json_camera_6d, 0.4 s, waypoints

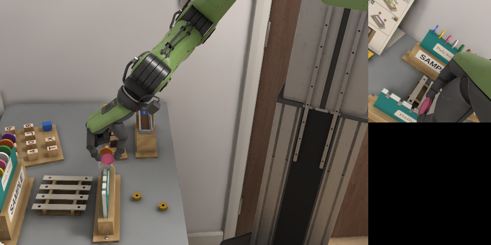R -177 75 989, -3 85 53, -99 4 -14, 16, tips 15 24 124, 15 65 125, 7 45 63, -10 43 55. Base. Camera 787, 5 -84 -54
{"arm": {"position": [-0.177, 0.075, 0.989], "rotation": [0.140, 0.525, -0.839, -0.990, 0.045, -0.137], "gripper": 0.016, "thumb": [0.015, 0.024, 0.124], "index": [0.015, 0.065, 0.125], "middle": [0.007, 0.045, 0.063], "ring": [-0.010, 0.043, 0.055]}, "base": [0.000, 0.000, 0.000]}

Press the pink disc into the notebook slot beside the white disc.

{"arm": {"position": [-0.182, 0.091, 0.992], "rotation": [0.125, 0.528, -0.840, -0.992, 0.055, -0.113], "gripper": 0.001, "thumb": [0.016, 0.036, 0.121], "index": [0.017, 0.054, 0.122], "middle": [0.007, 0.045, 0.063], "ring": [-0.010, 0.043, 0.056]}, "base": [0.000, 0.000, 0.000]}
